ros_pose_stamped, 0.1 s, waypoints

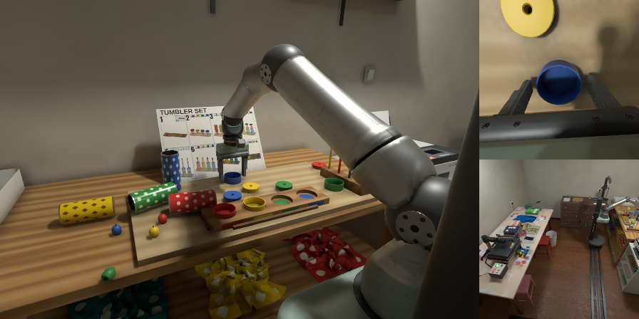R 688 32 45, 0 0 -100, 0 100 0, 81. Base. Camera -148 396 419, 86 -40 -33, -42 -91 1
pose: {position: {x: 0.6884, y: 0.0323, z: 0.0452}, orientation: {x: 0.001, y: 1.000, z: -0.002, w: 0.001}}
gripper: {position: 0.0809}
base: {forward: 0.0000, left: 0.0000, turn_left: 0.000}

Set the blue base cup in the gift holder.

pose: {position: {x: 0.6886, y: 0.0322, z: 0.0451}, orientation: {x: 0.001, y: 1.000, z: -0.002, w: 0.001}}
gripper: {position: 0.0609}
